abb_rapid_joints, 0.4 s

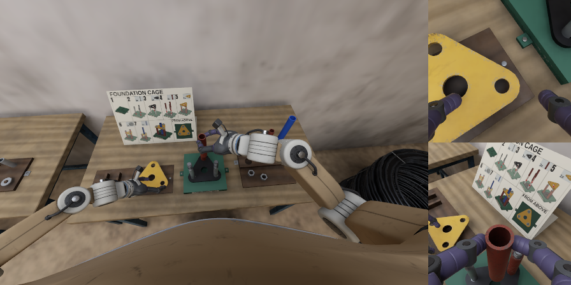R joints 14 13 -35 115 -40 -53 131, 401 6 308, 55 62 -56, 75 -67 0, 20, tips 0 -19 145, 0 18 145. L joints 5 42 -43 92 -27 -27 142, 340 240 72, 39 -35 -85, -50 -86 12, 80, tips 0 49 146, 0 -48 146. Torso joints 730. Base. Head -5 57. Camera 84 -5 774, 54 -5 -84, -9 -100 0
T_ROB_R: MoveAbsJ [13.9,12.8,-34.8,115.4,-39.7,-52.6,130.6], vmax, fine, tool0;
T_ROB_R: g_MoveTo 20.2;
T_ROB_R: Set_thumb [0.0,-19.1,144.8];
T_ROB_R: Set_index [0.0,17.7,145.3];
T_ROB_L: MoveAbsJ [5.5,41.9,-43.1,92.4,-27.3,-27.2,141.6], vmax, fine, tool0;
T_ROB_L: g_MoveTo 80.1;
T_ROB_L: Set_thumb [0.0,48.7,145.8];
T_ROB_L: Set_index [0.0,-48.0,146.4];
Set_torso [729.9];
Set_base [0.0,0.0,0.0];
Set_head [-5.0,57.1];

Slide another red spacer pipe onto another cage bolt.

T_ROB_R: MoveAbsJ [15.8,7.7,-39.8,109.8,-40.8,-50.0,126.3], vmax, fine, tool0;
T_ROB_R: g_MoveTo 5.3;
T_ROB_R: Set_thumb [0.0,7.7,131.8];
T_ROB_R: Set_index [0.0,-21.2,122.4];
T_ROB_L: g_MoveTo 80.4;
T_ROB_L: Set_index [0.0,-47.6,146.3];
Set_base [0.2,0.0,0.0];
Set_head [-5.1,57.0];
